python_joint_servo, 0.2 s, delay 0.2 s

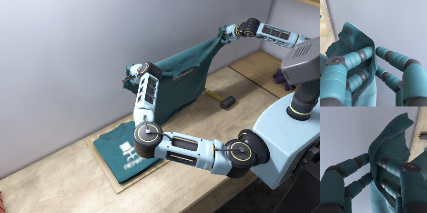R joints 96 56 -85 87 -120 53 39, 704 -323 1350, 83 -1 -56, -56 -1 -83, 0, tips 18 -11 129, 19 5 128, -19 7 129, -19 -7 128. L joints 99 50 -90 89 -125 56 50, 704 253 1350, 83 0 -56, 56 -1 83, 0, tips 19 10 129, 19 -6 128, -19 -7 128, -19 7 128. Torso joints 916. Base. Camera -153 632 2049, 61 -37 -71, -56 -83 -5
right.servo_j([1.673, 0.984, -1.491, 1.513, -2.100, 0.924, 0.684])
right.gripper.move(0.000)
right.move_thumb(0.018, -0.011, 0.129)
right.move_index(0.019, 0.005, 0.128)
right.move_middle(-0.019, 0.007, 0.129)
right.move_ring(-0.019, -0.007, 0.128)
left.servo_j([1.730, 0.864, -1.573, 1.561, -2.180, 0.972, 0.881])
left.gripper.move(0.000)
left.move_thumb(0.019, 0.010, 0.129)
left.move_index(0.019, -0.006, 0.128)
left.move_middle(-0.019, -0.007, 0.128)
left.move_ring(-0.019, 0.007, 0.128)
torso.move(0.916)
base.move(0.000, 0.000, 0.000)

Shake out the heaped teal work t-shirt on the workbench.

right.servo_j([1.647, 1.137, -1.503, 1.749, -2.018, 1.062, 0.698])
right.move_thumb(0.018, 0.009, 0.119)
right.move_index(0.019, -0.020, 0.111)
right.move_middle(-0.019, -0.021, 0.110)
right.move_ring(-0.019, 0.019, 0.111)
left.servo_j([1.732, 1.000, -1.613, 1.802, -2.092, 1.102, 0.910])
left.move_thumb(0.019, -0.008, 0.119)
left.move_index(0.019, 0.020, 0.111)
left.move_middle(-0.019, 0.019, 0.111)
left.move_ring(-0.019, -0.019, 0.111)
